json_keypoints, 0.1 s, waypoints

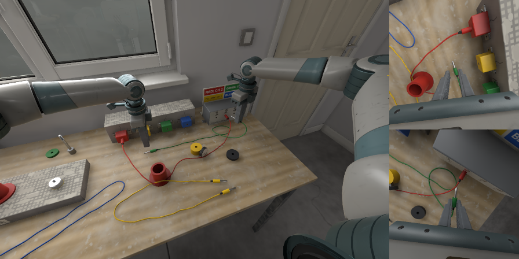R 638 -446 90, 0 1 -100, 36 -93 -1, 12. L 653 6 79, 0 0 -100, 99 -14 0, 24. Base. Camera 135 -31 590, 69 -25 -68, -34 -94 0
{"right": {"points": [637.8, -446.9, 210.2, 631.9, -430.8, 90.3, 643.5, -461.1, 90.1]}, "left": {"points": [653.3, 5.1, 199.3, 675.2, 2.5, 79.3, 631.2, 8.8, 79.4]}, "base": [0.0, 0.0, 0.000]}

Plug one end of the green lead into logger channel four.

{"right": {"points": [659.0, -542.8, 188.4, 658.2, -532.3, 68.4, 659.5, -552.6, 68.4]}, "left": {"points": [655.5, -4.7, 185.3, 677.2, -5.1, 65.2, 632.7, -4.9, 65.4]}, "base": [0.2, 0.0, -0.001]}
